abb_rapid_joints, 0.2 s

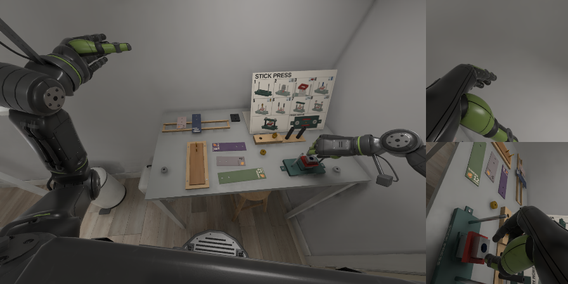R joints 30 78 -37 100 110 -53 -83, 457 -366 101, 39 -5 -92, 16 99 1, 13, tips 15 25 125, 15 63 126, 7 44 64, -10 41 57, -22 41 52. L joints 38 35 8 137 25 -88 111, 492 299 457, 85 -53 -5, -53 -85 4, 96, tips 15 12 123, 21 -106 124, 4 -106 125, -13 -107 122, -28 -104 102. Torso joints 464. Base. Camera 98 6 577, 63 6 -77, 10 -100 0
T_ROB_R: MoveAbsJ [29.9,78.1,-36.8,100.1,109.7,-52.8,-83.5], vmax, fine, tool0;
T_ROB_R: g_MoveTo 13.5;
T_ROB_R: Set_thumb [14.9,25.1,124.6];
T_ROB_R: Set_index [15.3,62.7,125.8];
T_ROB_R: Set_middle [6.7,44.4,63.6];
T_ROB_R: Set_ring [-10.1,41.3,56.7];
T_ROB_R: Set_little [-21.7,41.1,51.6];
T_ROB_L: MoveAbsJ [38.4,35.2,8.5,137.0,24.8,-87.9,110.6], vmax, fine, tool0;
T_ROB_L: g_MoveTo 96.0;
T_ROB_L: Set_thumb [15.0,12.0,123.1];
T_ROB_L: Set_index [21.1,-105.6,124.2];
T_ROB_L: Set_middle [4.0,-106.2,125.3];
T_ROB_L: Set_ring [-12.6,-106.9,121.5];
T_ROB_L: Set_little [-28.2,-104.4,102.2];
Set_torso [463.9];
Set_base [0.0,0.0,0.0];

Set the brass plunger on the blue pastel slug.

T_ROB_R: MoveAbsJ [37.3,75.7,-39.9,99.3,107.2,-56.2,-79.4], vmax, fine, tool0;
T_ROB_R: g_MoveTo 38.8;
T_ROB_R: Set_thumb [14.9,10.1,124.6];
T_ROB_R: Set_index [15.3,82.7,125.8];
T_ROB_R: Set_middle [6.7,43.5,71.5];
T_ROB_R: Set_ring [-10.1,40.3,63.7];
T_ROB_R: Set_little [-21.7,39.1,57.6];
T_ROB_L: MoveAbsJ [38.5,35.1,8.4,136.8,24.8,-87.9,110.5], vmax, fine, tool0;
